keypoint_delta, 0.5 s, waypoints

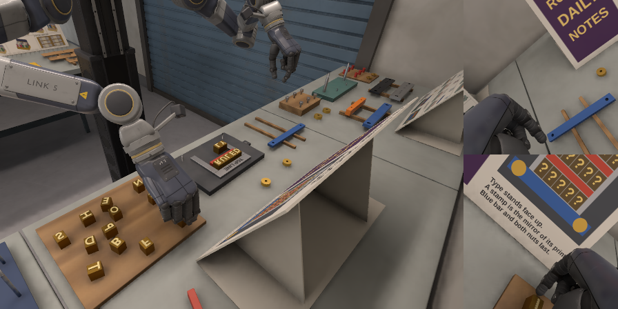R -81 418 361, 0 100 1, 78 0 -63, 14, tips 15 26 124, 15 68 125, 7 43 74, -10 40 66, -21 39 59. L 163 283 808, -2 100 3, -74 -3 67, 10, tips 15 -29 124, 15 -65 125, 6 -43 74, -10 -40 66, -21 -39 60. Base. Camera 1305, 3 59 81, 100 -5 0

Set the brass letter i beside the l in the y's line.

R499506500501501500501501501t499501500i500499500m500500500r500500500l500500500 L501500500497501503504501497t500501500i500500500m500500500r500500499l500500500 B500500500
